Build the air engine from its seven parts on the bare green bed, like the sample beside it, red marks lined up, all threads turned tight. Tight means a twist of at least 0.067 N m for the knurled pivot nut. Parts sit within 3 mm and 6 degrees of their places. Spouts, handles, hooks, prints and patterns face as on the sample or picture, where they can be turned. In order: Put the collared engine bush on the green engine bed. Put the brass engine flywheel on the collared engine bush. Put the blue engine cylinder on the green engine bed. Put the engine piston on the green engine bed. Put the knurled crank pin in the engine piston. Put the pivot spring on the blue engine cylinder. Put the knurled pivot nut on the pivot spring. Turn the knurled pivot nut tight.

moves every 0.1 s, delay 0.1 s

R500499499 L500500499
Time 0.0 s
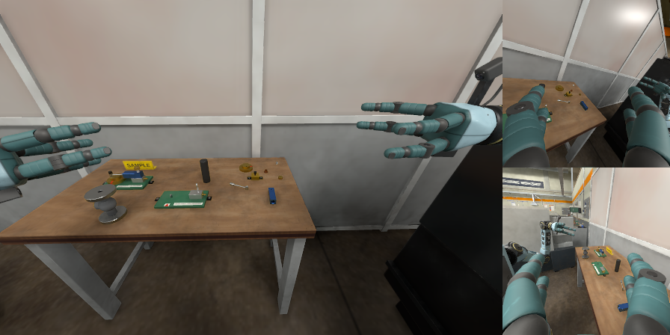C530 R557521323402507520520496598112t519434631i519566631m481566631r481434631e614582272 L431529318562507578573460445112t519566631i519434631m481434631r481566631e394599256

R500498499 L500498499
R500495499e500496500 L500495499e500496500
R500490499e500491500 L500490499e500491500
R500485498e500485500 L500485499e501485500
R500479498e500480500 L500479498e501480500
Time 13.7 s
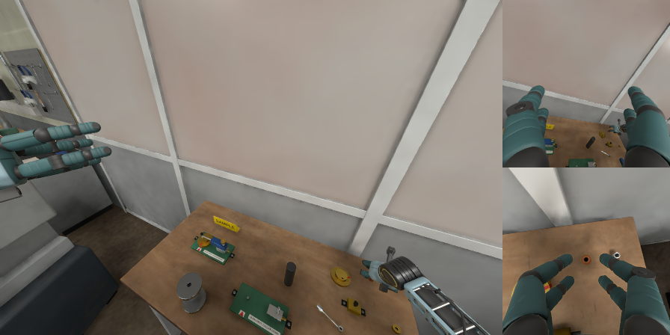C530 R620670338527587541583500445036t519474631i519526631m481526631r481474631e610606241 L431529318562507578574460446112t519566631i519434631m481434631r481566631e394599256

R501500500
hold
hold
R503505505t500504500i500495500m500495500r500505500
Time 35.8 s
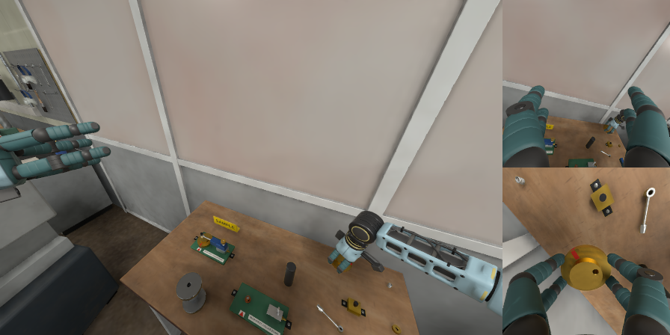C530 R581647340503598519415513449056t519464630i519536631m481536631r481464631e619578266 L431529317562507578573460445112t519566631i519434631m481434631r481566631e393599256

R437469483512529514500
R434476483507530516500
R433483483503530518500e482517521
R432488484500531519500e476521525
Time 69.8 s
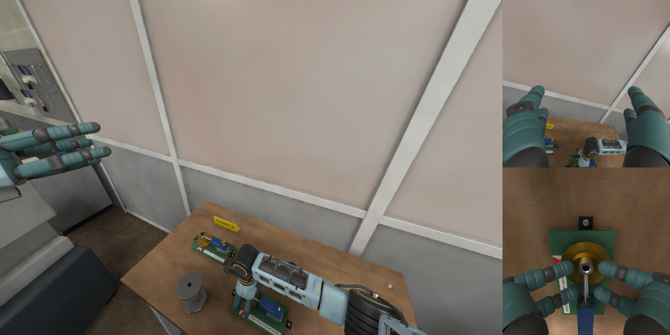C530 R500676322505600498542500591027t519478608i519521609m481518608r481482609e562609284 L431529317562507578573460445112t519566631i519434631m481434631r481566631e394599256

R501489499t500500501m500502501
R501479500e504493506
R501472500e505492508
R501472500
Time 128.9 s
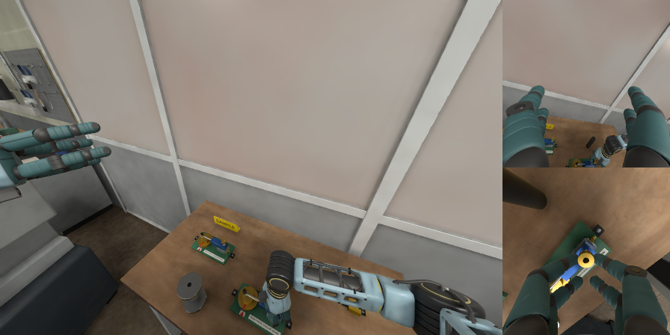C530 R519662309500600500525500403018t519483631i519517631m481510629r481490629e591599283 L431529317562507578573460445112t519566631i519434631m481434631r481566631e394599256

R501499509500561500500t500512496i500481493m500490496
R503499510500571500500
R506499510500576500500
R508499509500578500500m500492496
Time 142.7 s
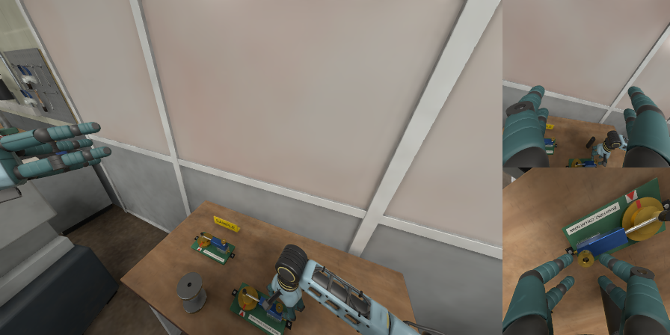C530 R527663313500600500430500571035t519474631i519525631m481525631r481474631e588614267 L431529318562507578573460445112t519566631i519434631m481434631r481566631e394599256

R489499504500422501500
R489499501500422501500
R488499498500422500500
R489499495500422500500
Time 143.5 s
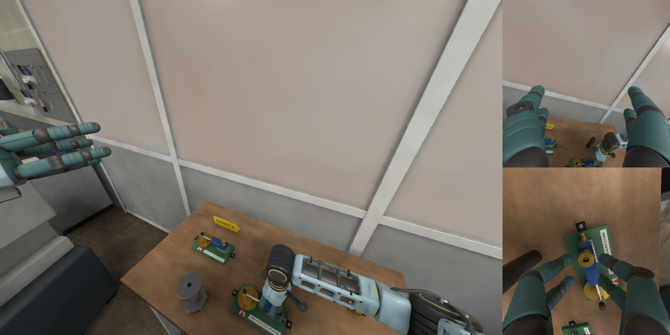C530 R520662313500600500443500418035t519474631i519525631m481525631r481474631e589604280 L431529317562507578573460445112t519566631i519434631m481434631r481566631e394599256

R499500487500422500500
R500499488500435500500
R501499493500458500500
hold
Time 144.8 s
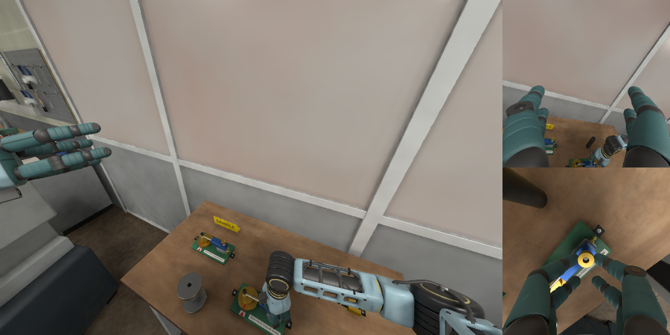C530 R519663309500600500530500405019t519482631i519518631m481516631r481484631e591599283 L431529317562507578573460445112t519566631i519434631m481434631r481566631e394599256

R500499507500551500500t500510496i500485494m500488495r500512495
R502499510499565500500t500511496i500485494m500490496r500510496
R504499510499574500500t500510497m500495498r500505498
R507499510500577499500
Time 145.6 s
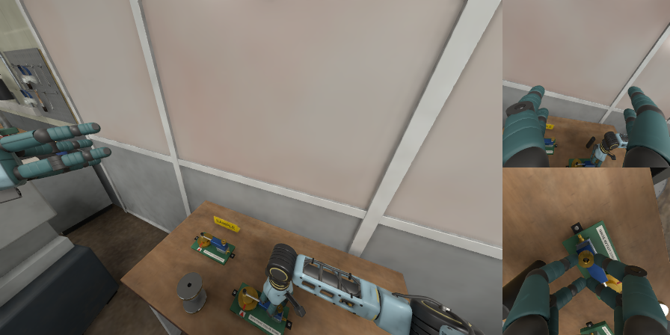C530 R521663314499600499414499449017t518483630i519517631m481506626r481493627e589607277 L431529317562507578573460445112t519566631i519434631m481434631r481566631e394599256

R510499500500555499500
R506500499500531499500
hold
hold
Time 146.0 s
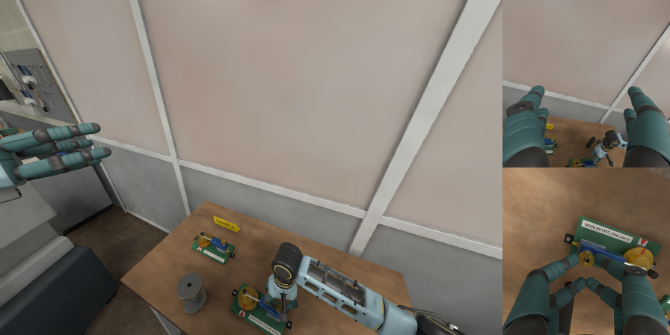C530 R524663315500600499401500514017t518484630i519517631m481506626r481493627e588610273 L431529317562507578573460445112t519566631i519434631m481434631r481566631e394599256

R501499499500501500500
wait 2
Rt500514495i500476489m500489495r500511495
R502499499500502500500t500518493i500471485m500485492r500516492
R504499498500517500500t500519492i500470484m500484491r500517491
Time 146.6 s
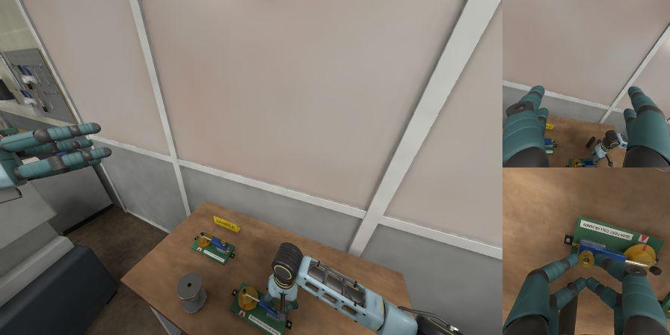C530 R524663314500600499402500518017t518484630i519517631m481506626r481494626e588610272 L431529317562507578573460445112t519566631i519434631m481434631r481566631e394599256

R506499497500533500500i500469484m500484491
R507499496500546500500
R508499495500549500500
R506499496500537500500
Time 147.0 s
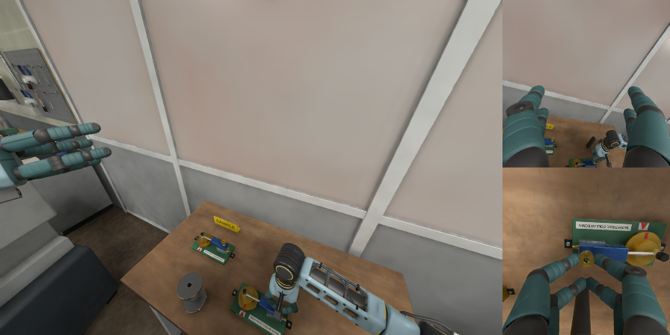C530 R526663314500600499411500545016t518484630i519516631m481505626r481495627e588612270 L431529317562507578573460445112t519566631i519434631m481434631r481566631e394599256

hold
hold
hold
hold
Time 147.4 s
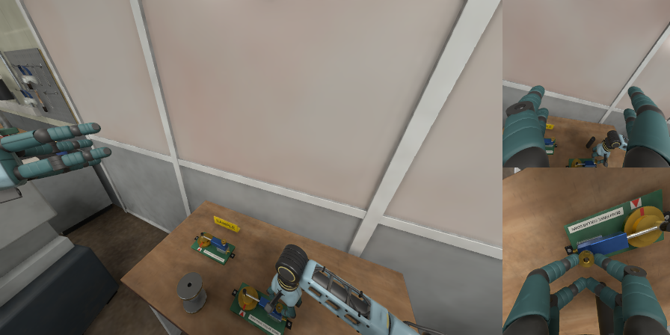C530 R527663313499600500429500571016t518484630i519516631m481505626r481495627e588614267 L431529318562507578573460445112t519566631i519434631m481434631r481566631e394599256

hold
R503499496500524500500t500516493i500473486m500487493r500513493
R505499492500548500500t500514495i500475489m500490495r500510495
R505499489500567500500t500513495i500477490m500491496r500508496
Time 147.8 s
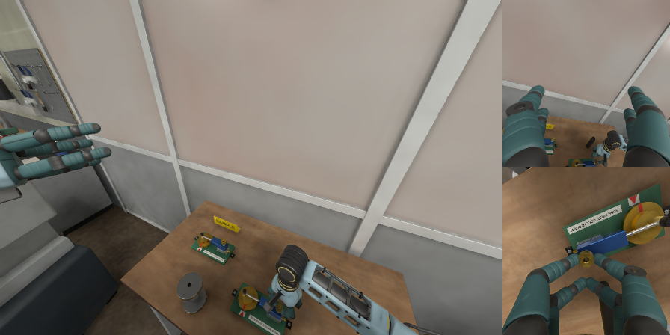C530 R527663313499600500438500579016t518484630i519516631m481505626r481494627e588615266 L431529318562507578573460445112t519566631i519434631m481434631r481566631e394599256

R504499488499574500500t500512496i500479491m500492497r500507497
R502499487499576500500m500493497r500506497
R499500487499577499500t501511496i500480491m500494497
R496500487500577499500i500481492r500506497
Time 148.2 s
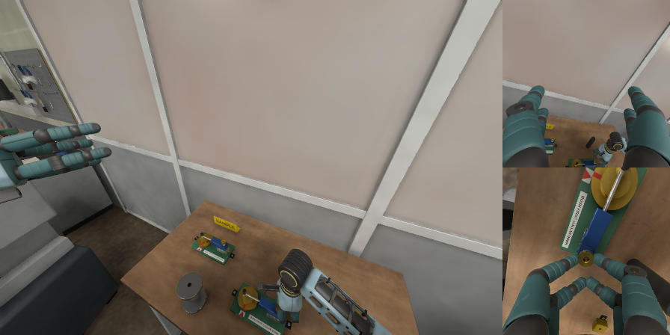C530 R528663309499600499515501599017t518484631i519516631m481506627r481494627e583620258 L431529318562507578573460445112t519566631i519434631m481434631r481566631e394599256

R493500488500578499500r500505497
R491500490500578499500i499482492m500495497
R490500493499578499500m500495498r500505498
R489500496499577499500t500511496i499482493
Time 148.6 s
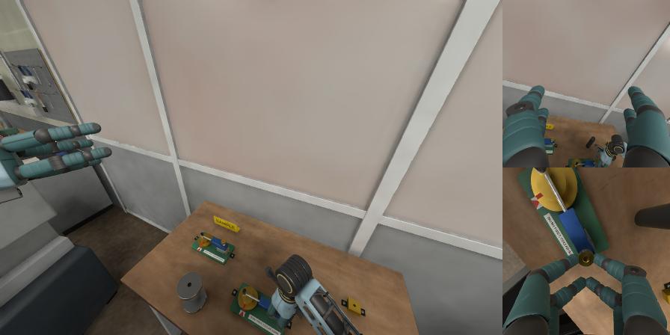C530 R526663306499600500585501553017t518484631i519516631m481506627r481493627e573626248 L431529318562507578573460445112t519566631i519434631m481434631r481566631e394599256

R489500497500573499500i499482493
R492500499500553499500e467502486
R496500499500530500500
R499500499
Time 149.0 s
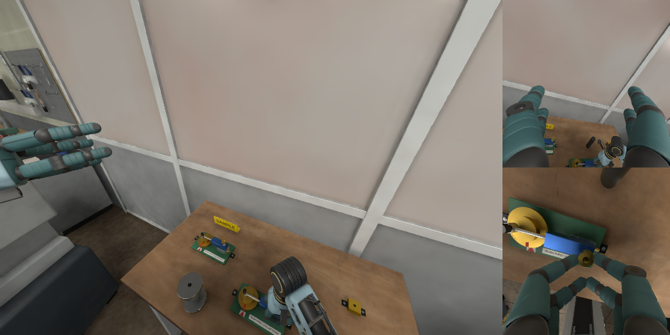C530 R523663305500600499598500482017t518483631i519516631m481506627r481493627e558628241 L431529318562507578573460445112t519566631i519434631m481434631r481566631e394599256

hold
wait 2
Rt501516494i499475488m500488494r500512494
R501500500500503500500t501519491i499470484m500484490r500517490
R499499501500518500500i499470484m500483490
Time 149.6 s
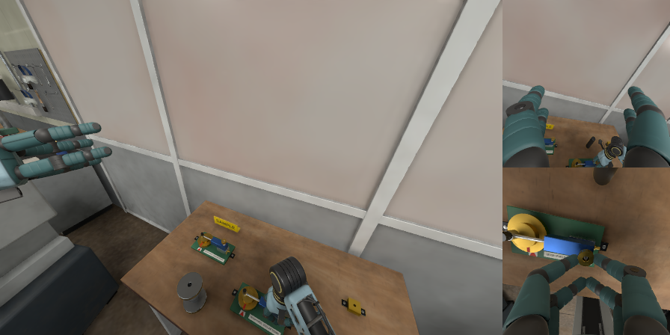C530 R523663305499600499597501477016t518484631i519516631m481505627r481494627e557628240 L431529318562507578573460445112t519566631i519434631m481434631r481566631e394599257

R496499502500534499500t501519491i499470483
R495499504500546499500i499470483e470497493
R495500505500550499500t501519492i499470484e478497498
R497500505501538500500i499471484e489498501
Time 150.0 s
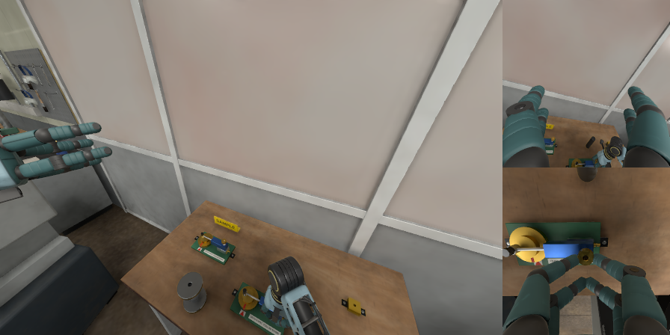C530 R521663306500600499587500451015t518484630i519515631m481505627r481494627e551627239 L431529318562507578573460445112t519566631i519434631m481434631r481566631e394599257

Ri498471484
Ri498472484
Ri498472484
Rt502517493i498472485m500484491
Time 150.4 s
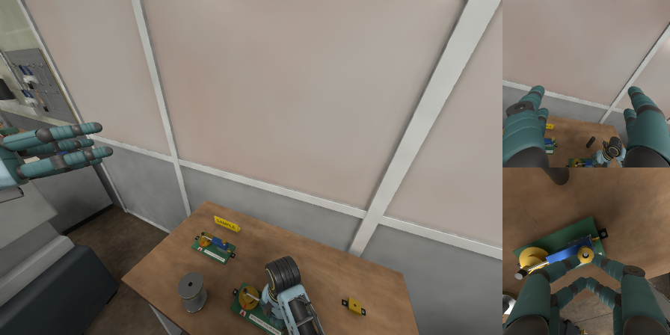C530 R520663307499600499567500426012t517486630i519514630m481505627r481494627e549627239 L432529318562507578573460445112t519566631i519434631m481434631r481566631e395599257

Ri498473485m500485491
R505499503t501509497i499485494m500492496r500508496
Rt499500500i500500499m500499500r500499500
R505493503t500498500i500502500m500502500r500498500
R505483502t500497500i500503500m500504500r500496500
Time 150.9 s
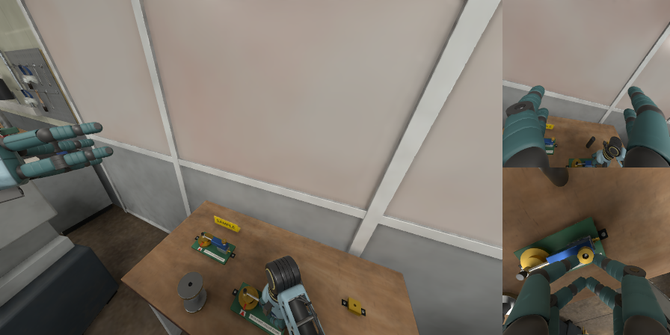C530 R520663307499600500566500425017t517484631i519516631m481506627r481493627e549627239 L432529318562507578573460445112t519566631i519434631m481434631r481566631e395599257

R503477500t501491500i500509500m500514502r500488502
R501481499t501477499i500522499m500528503r500474503
Rt501475500i500526500m500533503r500468503
Rm500526502r500474502
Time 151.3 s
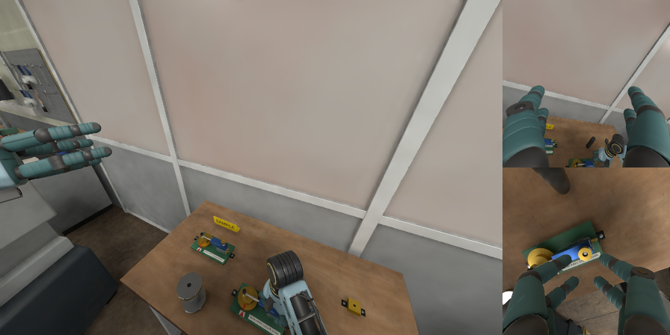C530 R520657307499600500566500425047t518467631i519530631m481524630r481476630e547627239 L431529318562507578573460445112t519566631i519434631m481434631r481566631e394599256

hold
Rm500507500
hold
hold
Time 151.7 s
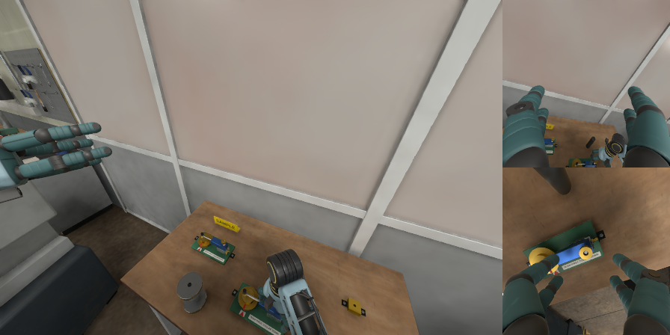C530 R520656307499600500566500425073t518455631i519545631m481544631r481456631e547626240 L431529318562507578573460445112t519566631i519434631m481434631r481566631e394599256

R506488503508494502500t501495500i500506500m500506500r500494500
R513475508516486505500t501492500i500508500m500508500r500491500e510502487
R520463512525479508500m500507500e520503481
R524456514529475509500
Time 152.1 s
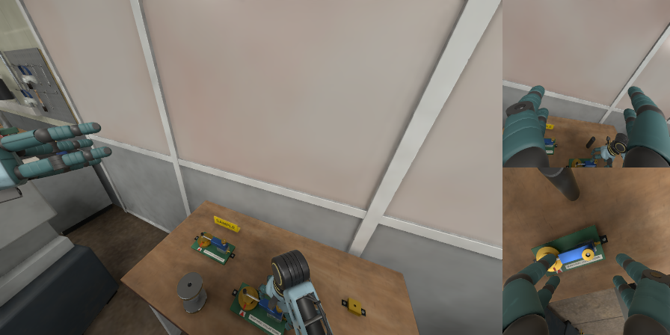C530 R522652309496599510572510431085t519449631i519550631m481550631r481450632e549627238 L431529318562507578573460445112t519566631i519434631m481434631r481566631e394599256

R524456514529476509500
R521461513526479507500
R514474509518485505500
hold
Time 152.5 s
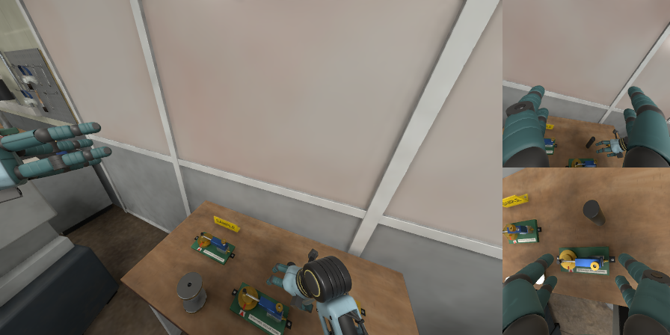C530 R528640314482592534583532455089t519447631i519553631m481552631r481447632e557628232 L431529318562507578573460445112t519566631i519434631m481434631r481566631e394599257

hold
hold
R501499499
hold
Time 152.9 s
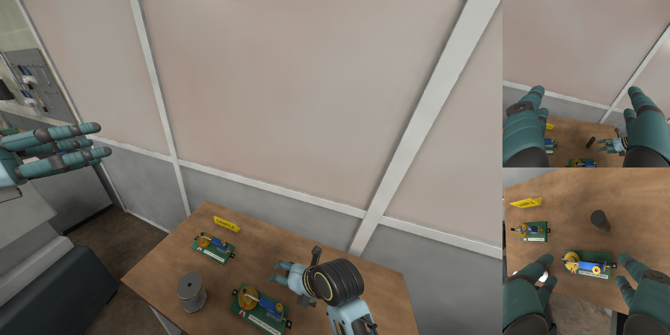C530 R530636315477589540586538464089t519447631i519553631m481552631r481447632e560628231 L431529318562507578573460445112t519566631i519434631m481434631r481566631e394599256

hold
hold
hold
hold
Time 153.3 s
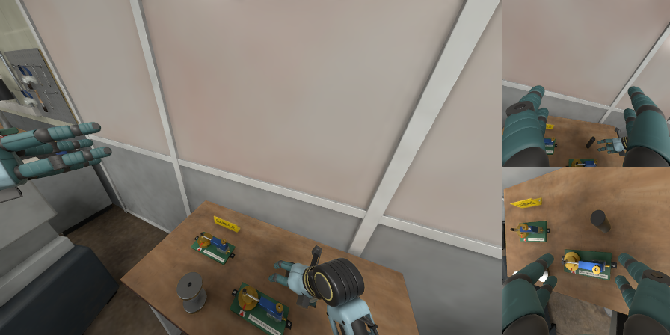C530 R530636315477589540586538464089t519447631i519553631m481552631r481447632e560628231 L431529318562507578573460445112t519566631i519434631m481434631r481566631e394599257

hold
hold
hold
hold
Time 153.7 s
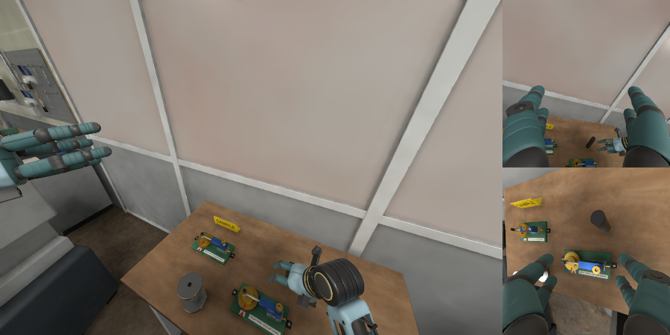C530 R530636315477589540586538464089t519447631i519553631m481552631r481447632e560628231 L431529318562507578573460445112t519566631i519434631m481434631r481566631e394599256

done
